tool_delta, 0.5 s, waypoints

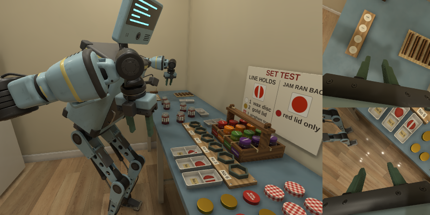R -65 236 477, 8 98 17, 90 0 -43, 55. L 66 305 1602, -15 93 34, 93 1 37, 30. Base. Camera 460, 0 32 95, 100 1 0

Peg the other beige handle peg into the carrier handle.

R500500500 L680489590502536494500 B500500500
